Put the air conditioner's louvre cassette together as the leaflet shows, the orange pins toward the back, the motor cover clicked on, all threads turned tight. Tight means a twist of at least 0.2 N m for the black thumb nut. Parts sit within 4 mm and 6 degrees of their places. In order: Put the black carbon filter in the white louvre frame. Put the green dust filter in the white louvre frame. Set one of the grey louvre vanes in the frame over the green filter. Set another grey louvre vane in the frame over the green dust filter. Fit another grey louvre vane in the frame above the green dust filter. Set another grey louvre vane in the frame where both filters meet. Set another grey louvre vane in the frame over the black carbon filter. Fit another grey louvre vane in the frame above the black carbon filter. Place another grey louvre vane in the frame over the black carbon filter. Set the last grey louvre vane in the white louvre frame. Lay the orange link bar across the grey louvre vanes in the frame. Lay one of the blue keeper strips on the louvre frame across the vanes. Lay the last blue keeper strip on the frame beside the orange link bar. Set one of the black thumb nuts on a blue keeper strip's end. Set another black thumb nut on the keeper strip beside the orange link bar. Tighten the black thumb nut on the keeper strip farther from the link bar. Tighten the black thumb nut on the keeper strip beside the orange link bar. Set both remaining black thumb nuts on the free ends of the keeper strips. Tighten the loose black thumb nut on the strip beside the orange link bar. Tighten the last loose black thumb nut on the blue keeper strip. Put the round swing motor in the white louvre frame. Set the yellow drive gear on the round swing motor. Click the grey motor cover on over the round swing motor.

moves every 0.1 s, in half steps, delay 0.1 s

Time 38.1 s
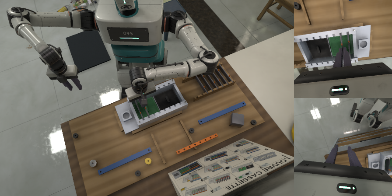C564 R393716379500600500600500503040e343649435 L481727358500600500408500460004e553670379

L500522504
L500524502e502504500
L500526500
L500526500
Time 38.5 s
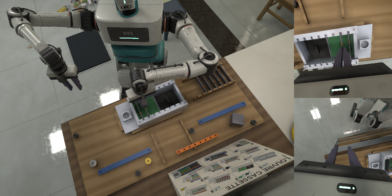C564 R393716379500600500600500503040e343649435 L481731358500600500408500460004e553672379

L500522500
L500516500
hold
hold
